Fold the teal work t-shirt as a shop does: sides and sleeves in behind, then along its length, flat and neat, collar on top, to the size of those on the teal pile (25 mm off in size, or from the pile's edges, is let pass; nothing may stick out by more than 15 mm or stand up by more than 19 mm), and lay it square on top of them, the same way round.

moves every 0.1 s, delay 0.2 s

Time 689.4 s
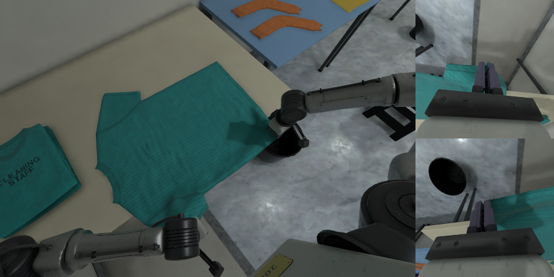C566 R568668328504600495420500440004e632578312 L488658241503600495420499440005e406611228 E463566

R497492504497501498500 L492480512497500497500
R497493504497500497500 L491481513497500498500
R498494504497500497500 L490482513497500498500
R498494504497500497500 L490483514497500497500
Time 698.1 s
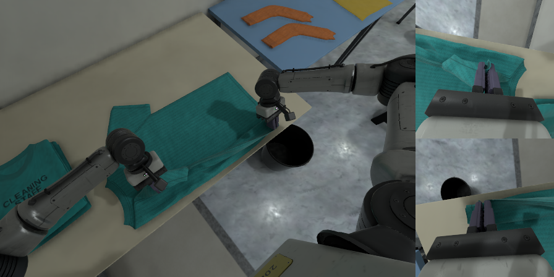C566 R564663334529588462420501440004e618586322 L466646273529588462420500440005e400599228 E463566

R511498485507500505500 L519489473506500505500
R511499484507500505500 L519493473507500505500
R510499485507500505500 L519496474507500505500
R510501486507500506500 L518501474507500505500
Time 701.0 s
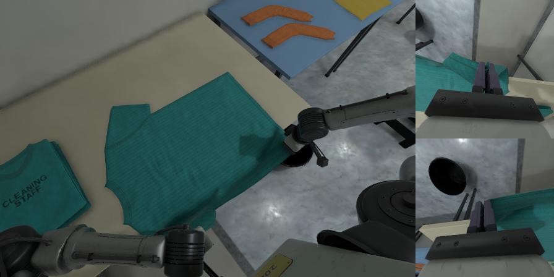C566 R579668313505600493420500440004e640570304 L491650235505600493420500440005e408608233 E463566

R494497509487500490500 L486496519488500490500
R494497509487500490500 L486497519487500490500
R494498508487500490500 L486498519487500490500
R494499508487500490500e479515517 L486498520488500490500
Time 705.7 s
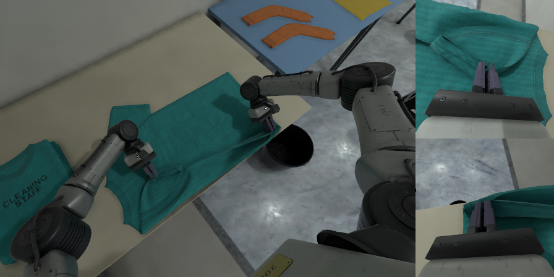C566 R565671334547562437420500440004e602598328 L453671289547562437420500440005e421611243 E463566

hold
hold
hold
hold
R499497501 L499498502501500500500
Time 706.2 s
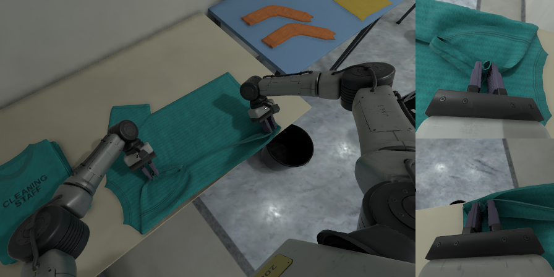C566 R565671334547562437420500440015e602598328 L453671289547562437420499440015e421610243 E463566

R498495503500500500505 L498496503501500500505
R496494506 L496495506502500501500
R494496508501500501509 L494496509503500502509
R492497511502500501500e491498505 L492497513505500503500
R490499514503500502513e490497505 L490498515506500504504
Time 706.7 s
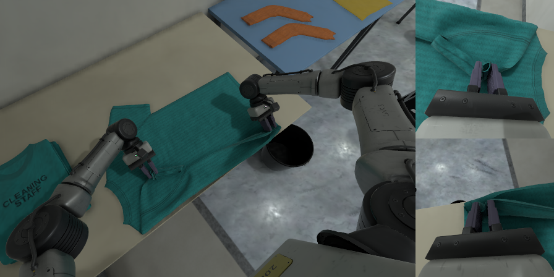C566 R564669335547562437420500440015e601598328 L452670290547563438420500440019e421609244 E463566

R488499517503500502500 L488499516506500505500
R489499517503500502503 L488499516506500505503
R489498515504500503500 L490499515506500505500
R490498514505500504503 L491498514506500505504
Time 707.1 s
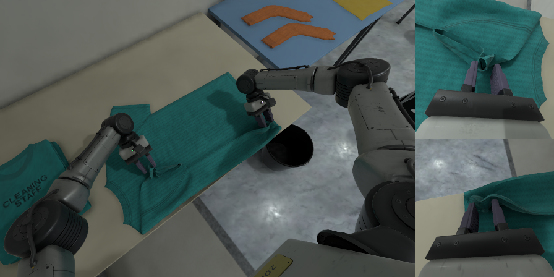C566 R560669341546565439420500440029e597597330 L448669296543570443420500440028e422607246 E463566

R490497514507500505500 L491496512506500505500
R490494513509500507504 L491494511507500505503
R490492512510500508500 L492492510508500505500
R491490512510500507503 L493491510508500505503
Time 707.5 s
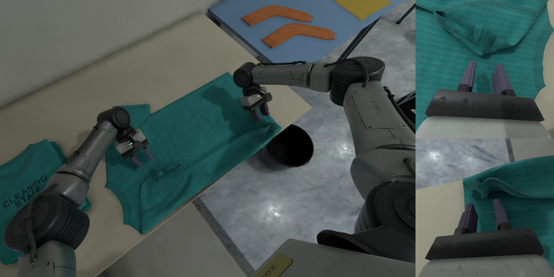C566 R556668347542571444420500440035e595596331 L444668301538577449420500440035e423604248 E463566

R491488512510500507500 L493489509507500506500
R491487512509500507500 L493487509507500506503
R492488511508500507500 L494487508506500505500
R493489509508500506504 L495488506505500504500
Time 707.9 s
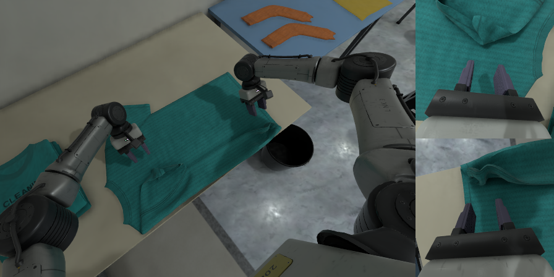C566 R552664352534583455420501440042e598593331 L441664306531585458420500440041e419600247 E463566

R496491506506500505500 L497490504504500503500
R497493504504500503500 L498494503503500502500
L499497501502500501500
hold
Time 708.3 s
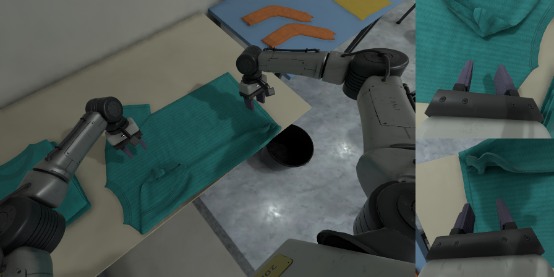C566 R549659356527590464420500440046e601590331 L439659308526590465420500440044e416596246 E463566

hold
hold
hold
hold
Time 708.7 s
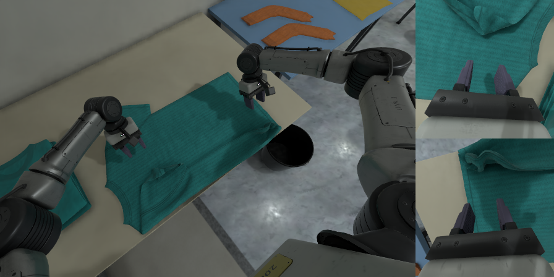C566 R549658356526590466420500440046e602590331 L438658309525591466420500440044e415596246 E463566

R500499500501502500500 L502500499501501500500
R500498499502505501495 L504500498502503500503e496496499
R501497498504508501500 L506501496503506501500
R502497497505510501491 L507500494504509502506
R503496496506512501500 L509500492506511502500
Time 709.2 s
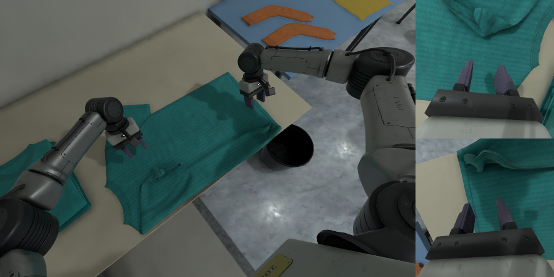C566 R549657356523591467417501444046e603589330 L439658308524591467418501443044e414595246 E463566

R504496494506514501488 L511500491507511501507
R505496492507515501500 L513500489507512501500
R505497492507515501496e517489493 L513500489506512502503
R506497491507515502500e518489492 L513500489506512502500
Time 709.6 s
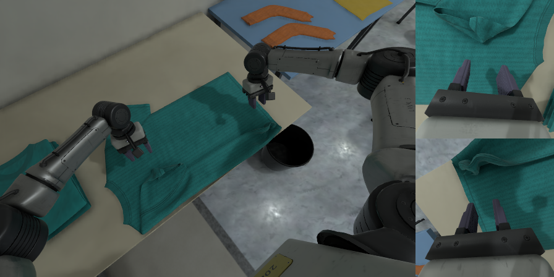C566 R550656354517594471408504460032e608587328 L444658305517595472410504456053e411594243 E463566

R506497491507515502495 L513500489507512502503
R508498490507515501500 L513500488507512502500
R508499489507515501496 L514500487507512501503
R509499488507515501500 L514500487506512501500
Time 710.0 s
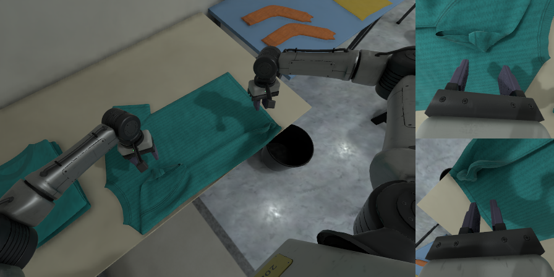C566 R552655351509597478402505481023e615584325 L449658300510597479404504473059e407593240 E463566

R509499488507515502496 L515500487506512502503
R509500487507514502500 L515500487507512502500
R510500487507514501496 L515500486507512502503
R510500486507515501500 L515500485506512501500e496496497
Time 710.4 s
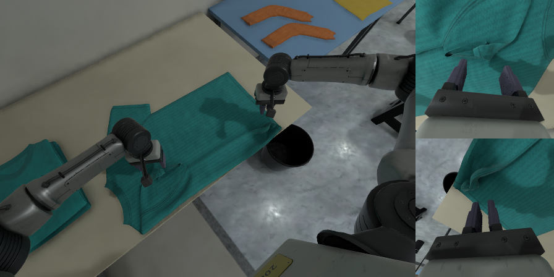C566 R556654346504599487400504504015e623581320 L455658295504599487400503491066e405593238 E463566

R510500486507515501497 L516500485506512501500
R510500486506515501500 L516501485506512501500
R512501485504515501500 L517502484505512501500
R515506481502516500500 L519506481502512501500
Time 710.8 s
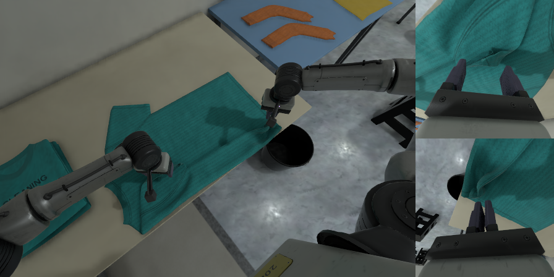C566 R560654340501600497403501525006e630577315 L461658289501600497400501508069e403591236 E463566

R517511478501516500494 L521511480501511500500
R514516481500515500500 L517516483500510500500
R510519487500513500500 L512518488500509500500
R504523494500508500500 L505520494
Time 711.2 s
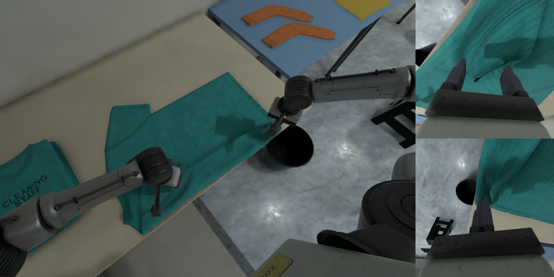C566 R566657332500600500411500546000e635574310 L469661281500600500403500525069e404593236 E463566

R501526498 L501522498500502500500
R499523501 L500519500
R500518501 L500514500
R500510501 L500507500
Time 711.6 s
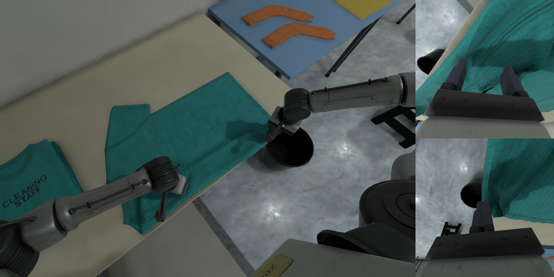C566 R568667329500600500416500555000e634576310 L471670278500600500405500531069e406599236 E463566

L500503500
hold
hold
R499500501 L498500503e500496502
R499500502 L496500505
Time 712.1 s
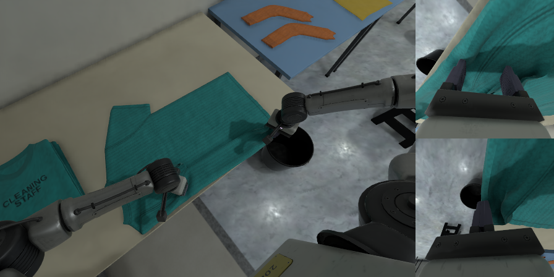C566 R568671330500600500416500554000e633578312 L471673278500600500405500531069e406601235 E463566

R498500505 L493499509
R497500506500501500500 L492500511
R497500508 L490500514
R497501509 L488500516
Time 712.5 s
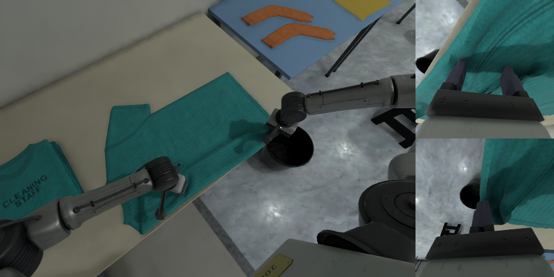C566 R567671331500600500416500554000e632578312 L470673280500600500405500531069e406600236 E463566

R497501510 L487500517
R497501510 L487500516
R497501511 L488501516
R497502511 L488501516
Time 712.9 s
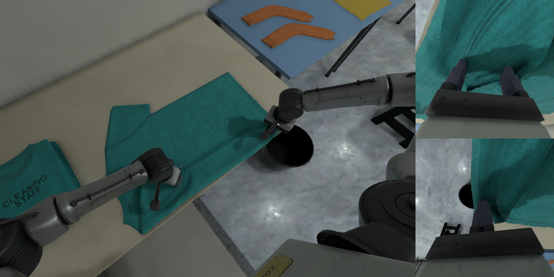C566 R566671334500600500417500555000e631580313 L465673287500600500405500531068e407599237 E463566

R496502512 L488501517
R496501512 L487500517
R496502513 L487501516e503496505
R496503513 L488502516
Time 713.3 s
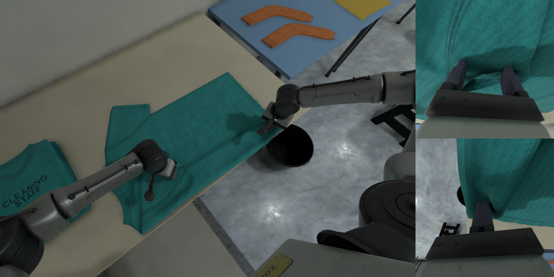C566 R565672339500600500416500555000e629581315 L460673293500600500405500531068e407599238 E463566

R496504514 L488502516
R497504516 L488502516
R497503516 L488501516
R496502516 L488501516
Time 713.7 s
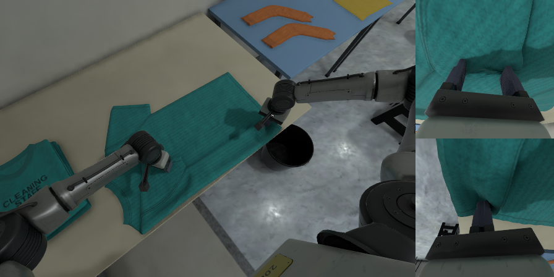C566 R563673344500600500417500555000e627583317 L455674300500600500405500531069e409598240 E463566

R496502516 L488501516
R496502516 L488501516
R496502515e492501506 L488500516
R497501515 L488500516
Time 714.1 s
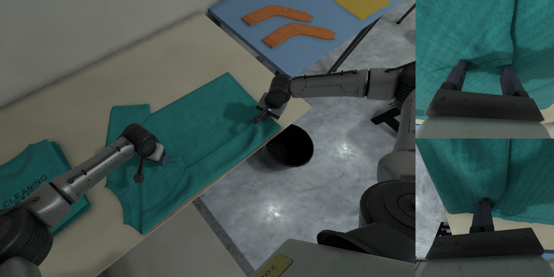C566 R562674351500600500417500555000e623585319 L450674307500600500405500531069e411598242 E463566

R497500515 L489500515
R497500513 L490500513
R498500509 L492500509
R498501506 L495500506
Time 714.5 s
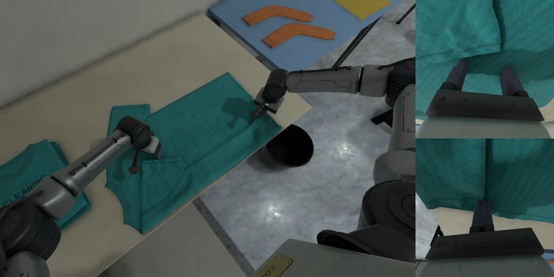C566 R560675357500600500416500555000e620586321 L445674314500600500405500531069e414599244 E463566

R499501503 L498500504
hold
hold
hold
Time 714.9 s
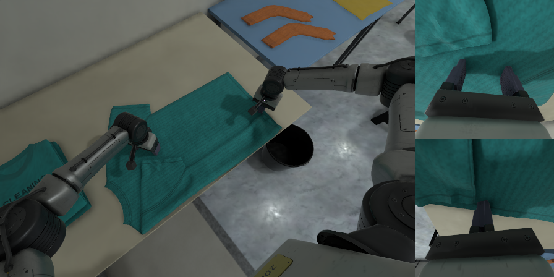C566 R560675360500600500416500555000e619587322 L443674317500600500405500531069e416599245 E463566

R499495502500501500510 L497495502500502500496
R497489505500501501520 L495490505500505500486
R493483510500502501500 L492485509500509500500e500488505
R489481513500503500526 L490483511500511500481
